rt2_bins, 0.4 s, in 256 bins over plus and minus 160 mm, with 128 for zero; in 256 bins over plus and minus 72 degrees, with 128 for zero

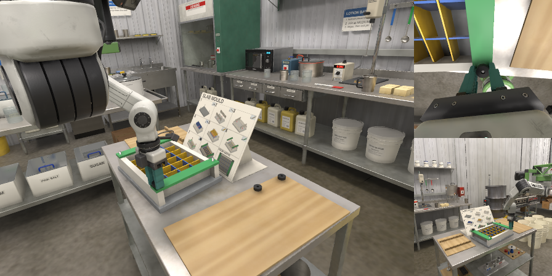R 508 241 105, 0 0 -100, 27 -96 0, 29. Base. Camera 331 -412 526, 46 79 -39, 85 -53 -7

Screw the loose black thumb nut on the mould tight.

0 128 128 129 128 128 126 135 128 128 128
